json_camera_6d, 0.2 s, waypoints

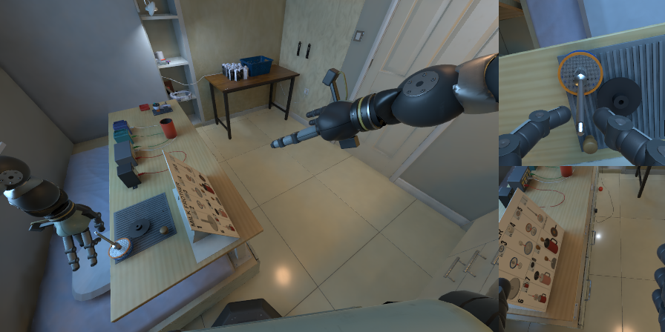R 123 -87 424, -51 2 86, 76 -47 46, 126, tips 0 -75 145, 23 74 147, 0 74 147, -23 74 147. L -517 233 570, 0 70 72, -26 -69 67, 19, tips 0 19 145, 23 -101 131, 0 -17 146, -23 -101 131. Base. Camera 739, 0 -70 -71
{"right": {"position": [0.123, -0.087, 0.424], "rotation": [-0.410, -0.885, -0.221, 0.759, -0.465, 0.456], "gripper": 0.126, "thumb": [0.000, -0.075, 0.145], "index": [0.023, 0.074, 0.147], "middle": [0.000, 0.074, 0.147], "ring": [-0.023, 0.074, 0.147]}, "left": {"position": [-0.517, 0.233, 0.570], "rotation": [-0.964, 0.190, -0.184, -0.265, -0.691, 0.673], "gripper": 0.019, "thumb": [0.000, 0.019, 0.145], "index": [0.023, -0.101, 0.131], "middle": [0.000, -0.017, 0.146], "ring": [-0.023, -0.101, 0.131]}, "base": [0.000, 0.000, 0.000]}

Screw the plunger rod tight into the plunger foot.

{"right": {"position": [0.122, -0.087, 0.424], "rotation": [-0.410, -0.885, -0.221, 0.759, -0.465, 0.456], "gripper": 0.126, "thumb": [0.000, -0.075, 0.145], "index": [0.023, 0.074, 0.147], "middle": [0.000, 0.074, 0.147], "ring": [-0.023, 0.074, 0.147]}, "left": {"position": [-0.518, 0.233, 0.570], "rotation": [-0.755, 0.468, -0.459, -0.656, -0.541, 0.527], "gripper": 0.019, "thumb": [0.000, 0.020, 0.145], "index": [0.023, -0.102, 0.129], "middle": [0.000, -0.017, 0.146], "ring": [-0.023, -0.102, 0.130]}, "base": [0.000, 0.000, 0.000]}
